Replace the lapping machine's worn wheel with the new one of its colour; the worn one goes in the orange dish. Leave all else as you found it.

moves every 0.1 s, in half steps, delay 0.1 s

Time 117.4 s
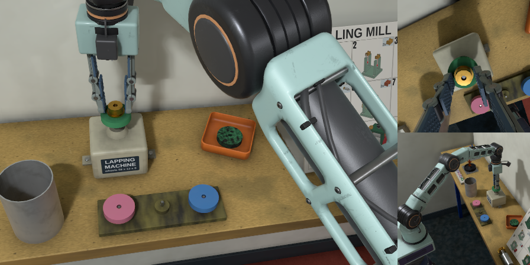C545 R471631401501600500596500527037e517545329

R500500500500392500500
R500500500500392500500
R500500500500392500500
R500500500500390500500
R500500500500392500500
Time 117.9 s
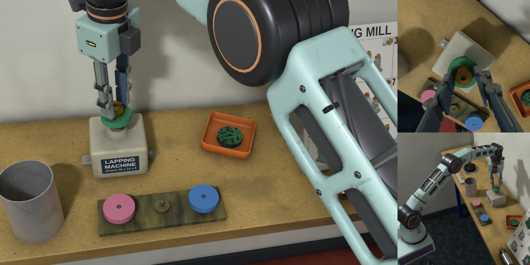C545 R471631401500600500526500597037e521544331

R500502500500392500500
R500500500500390500500
R500500500500390500500
R500500500500392500500
R500500500500392500500
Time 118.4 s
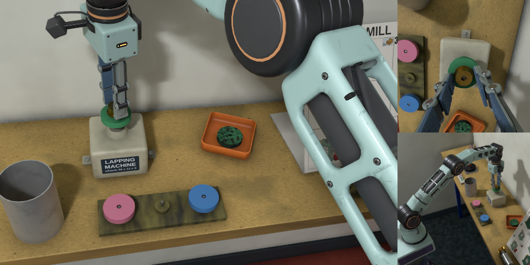C545 R471631401500600500438500578037e524544334

R500500500500392500500
R500500500500392500500
R500500500500398500500
R500500500502428500500
R500500500500462500500
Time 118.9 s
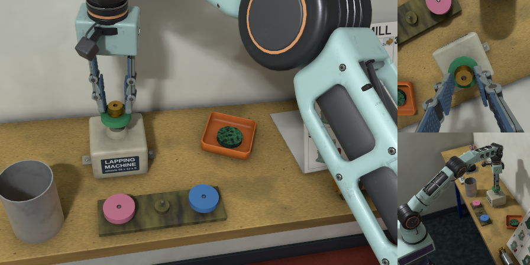C545 R471631402500600500401500488037e528545337

R500500500500486500500
hold
R500500500500500500500
R500500500500500500478
hold
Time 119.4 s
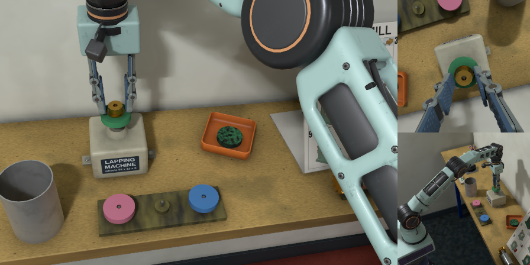C545 R471631402500600500402500481037e529546337

hold
hold
hold
hold
hold
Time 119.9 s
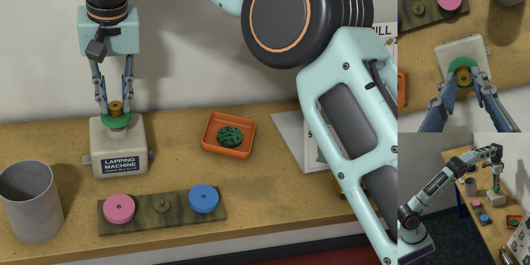C545 R471631402500600500402500481027e529546337

hold
R500500500500546500500
R500500500500592500500
R500500500500608500500
R500500500500608500500
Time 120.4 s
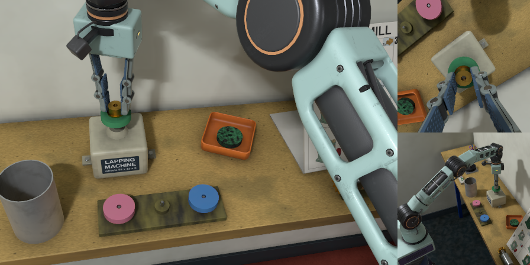C545 R471631402500600500406500535026e527545335

R500500500500608500500
R500500500500608500500
R500500500500608500500e484496486
R500500500500610500500
R500500500500610500500
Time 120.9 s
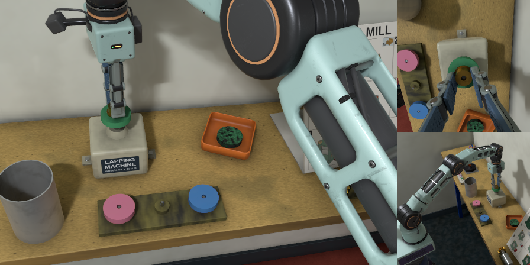C545 R471631401500600500472500596026e523545333

R500500500500610500500
R500500500500608500500
R500500500500608500500
R500500500500610500500
R500498500500610500500
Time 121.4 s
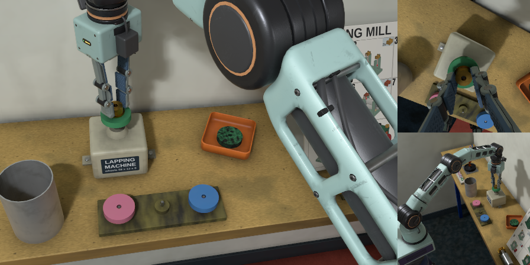C545 R471631401500600500576500565026e519545330

R500498500500608500500
R500498500500608500500
R500498500500608500500
R500498500502610500500
R500498500502610500500
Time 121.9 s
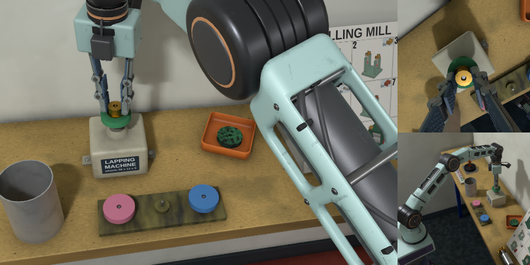C545 R471632401500600500595500468026e515545327

R500498500500610500500
R500498500500608502500
R500498500502610500500
R500498500500610500500e480508484
R500498500500608500500
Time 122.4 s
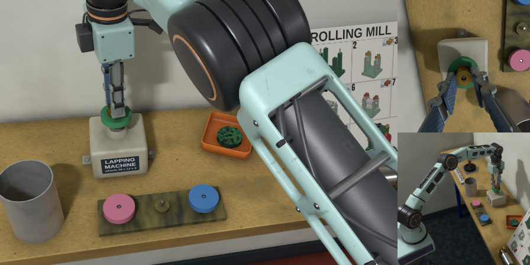C545 R471632401500600500531500405026e512546326

R500498500502610500500
R500498500502602500500
R500498500500572500500
R500498500500538500510
R500498500500514500500
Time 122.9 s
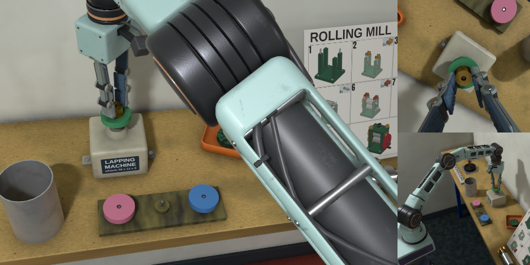C545 R471632401500600500447500415028e508548323

R500498500500504500500
hold
R502502500
hold
hold
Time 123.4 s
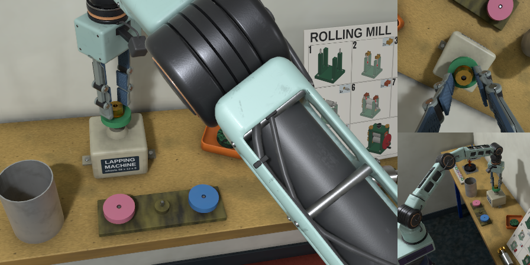C545 R471632401500600500445500416037e508548323

hold
R500500500500454500500
R500500500500408500500
R500500500502392500500
R500500500502392500500
R500500500500392498500
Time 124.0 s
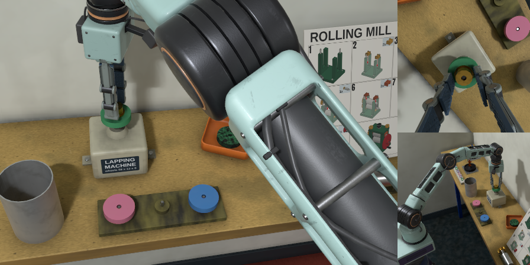C545 R471632401500600500497500400037e510546324

R500500500500392498500
R500502500500390500500
R500500500500390500500
R502500500500392500500
R500500500500392500500
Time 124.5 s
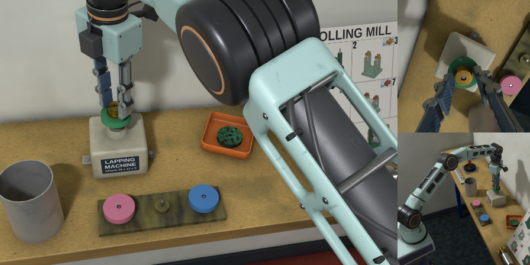C545 R471632401500600500585500447037e514545326

R500498500500392498500
R498498500500392498500
R500500500500392500500
R500502500500390500500
R500500500500392500500
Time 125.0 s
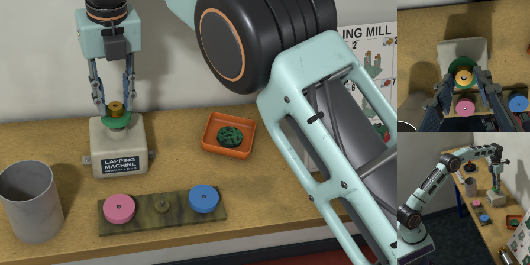C545 R471631401500600500589500546037e518544329

R500500500500392500500
R502500500500392500500
R500500500500392500500
R500502500500390498500
R500502500500392498500
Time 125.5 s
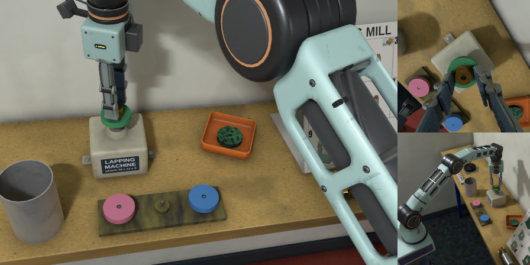C545 R471631401500600500506500600037e522544332

R500500500500392500500e508502506
R500498500500392500500
R500498500500392500500
R500500500500392500500
R500500500500390500500
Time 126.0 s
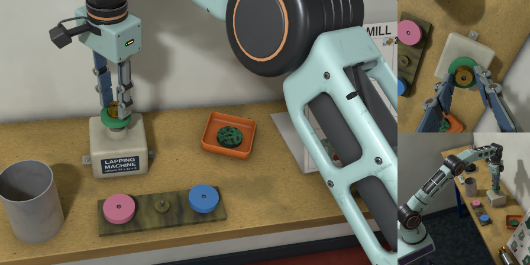C545 R471631401500600500417500556037e525545334

R500500500500398500500
R498500500500428500500
R500502500500462500500
R500500500500484500500
R500500500
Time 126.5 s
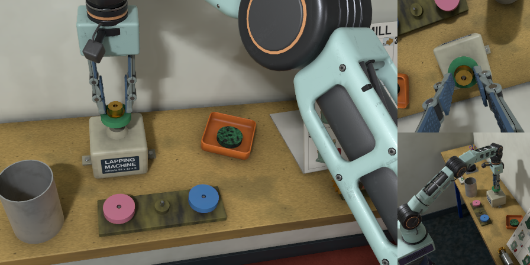C545 R471631402500600500402500483037e528546336

hold
R500500500500500500478
R500500500
hold
hold
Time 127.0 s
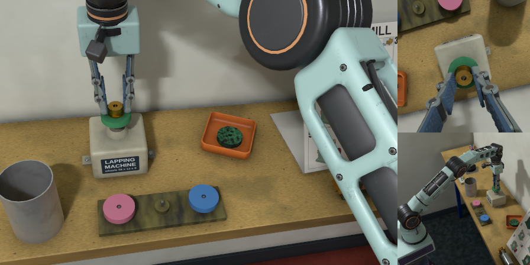C545 R471631402500600500402500480027e528546336

hold
hold
hold
hold
R500500500500548500500
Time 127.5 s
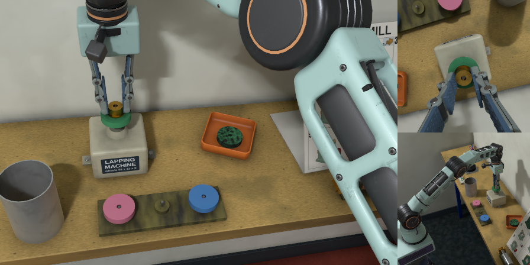C545 R471631402500600500402500480027e528546336

R500500500500594500500
R500500500500608500500
R500500500500608502500
R500500500500610500500
R500500500500610500500
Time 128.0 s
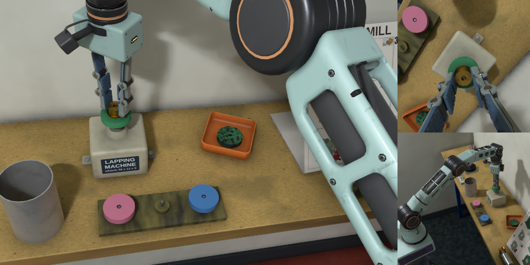C545 R471631402500600500415500553027e525545335

R500500500500610500500
R500500500500608500500
R500500500500610500500
R500500500500610500500
R500500500502610500500
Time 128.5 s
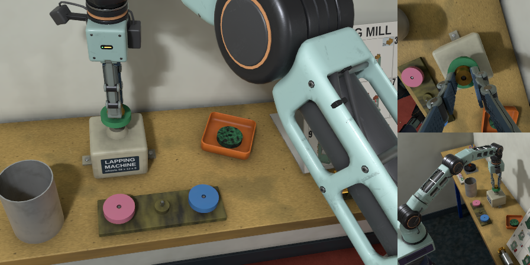C545 R471632401500600499503501600027e522545332

R500500500500608500500
R500500500500608500500
R500500500502608500500
R500500500500608500500
R500500500500610500500
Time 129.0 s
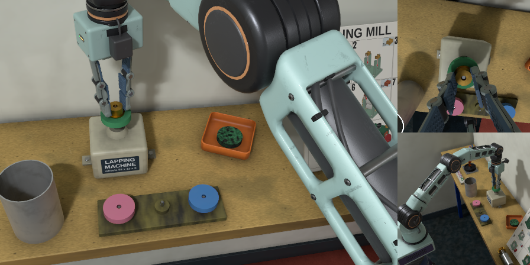C545 R471632401500600500588500548027e518545329

R500500500500610500500
R500500500500608500500
R500500500500608500500
R500500500500608500500
R500500500500610500500
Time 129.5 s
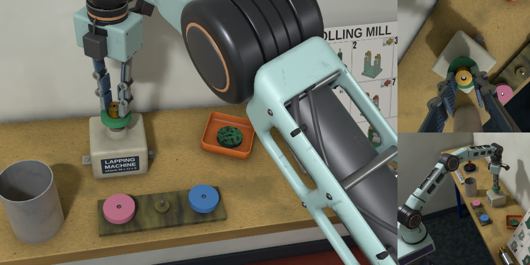C545 R471632401500600500580500440027e514546327

R500500500500608500500e480506486
R500500500500598500500
R500500500500588500500
R502500500500578500500
R500500500502570500500
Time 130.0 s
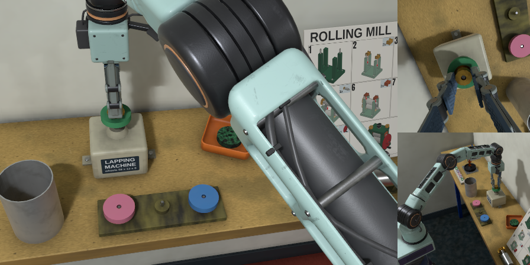C545 R471632401500600499509499400027e510547325

R500500500502562500500
R502500500500558500500
R500500500500552500500
R500500500500542500500
R500500500500526500500
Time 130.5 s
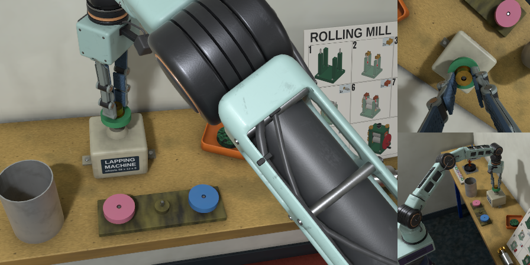C545 R471632401500600500455500411027e508548323

hold
hold
R500500500500502500510
hold
hold
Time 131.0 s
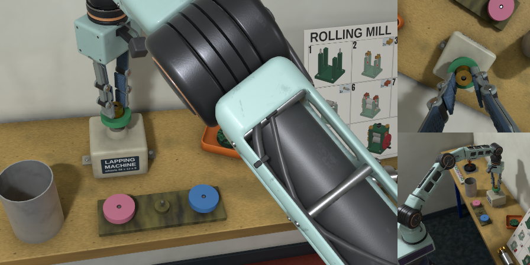C545 R471632401500600500446500416031e508548323

hold
R500496500500500500533
R500486500
R502470498502500502500
R510452488510500506500
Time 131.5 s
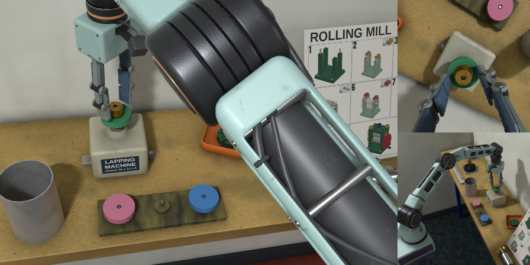C545 R471630401500600500445500416061e508546322

R520436474518500512500
R526438462518500514500
R530452460516500512500
R524472470512500506500
R514484480508500504500
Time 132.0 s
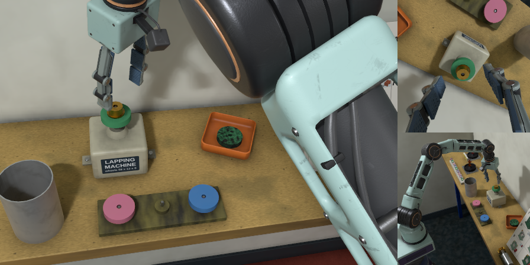C545 R476616394490598514445506417070e514524306

R506494492
R502498498
hold
hold
hold
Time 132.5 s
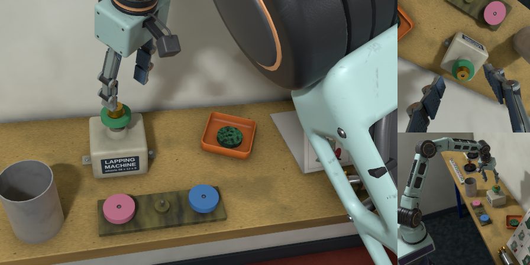C545 R478614391488598517445508417070e516519301

hold
hold
hold
hold
hold
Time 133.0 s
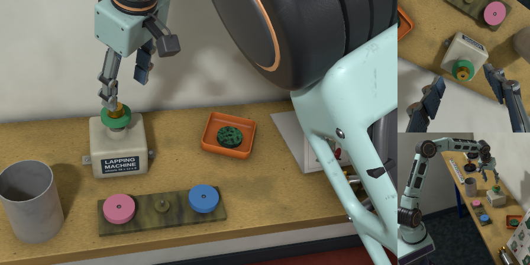C545 R478614391488598517445508417070e516520301

hold
hold
hold
hold
hold
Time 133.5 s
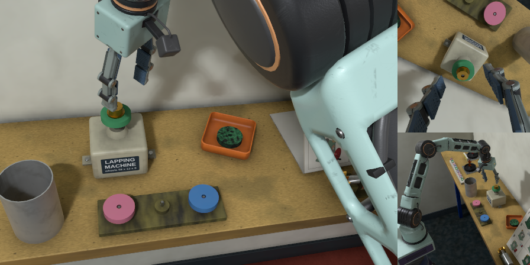C545 R478614391488598517445508417070e516520301

done
